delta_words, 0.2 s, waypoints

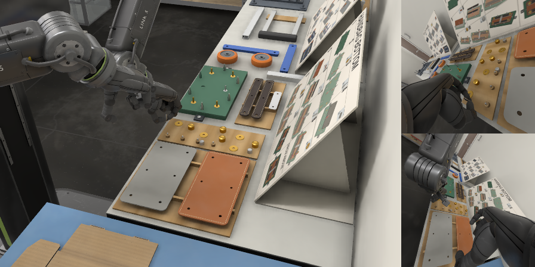R -133 457 657, 0 100 1, 81 0 59, 39, tips 12 4 96, 13 75 97, 5 37 62, -8 34 55, -18 33 50. L -95 626 870, 0 100 0, -80 0 -59, 1, tips 15 -29 90, 15 -48 91, 6 -37 55, -8 -35 49, -18 -35 44. Base. Camera 663, -1 61 79, 100 2 0

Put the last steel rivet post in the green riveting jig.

R right 0 open 1t500500500i500500500m500500500r500500500l500500500 L right 8 up 3 away 17 cw 3 close 1t500496498i500504498m500500501r500500500l500500500 B500500500
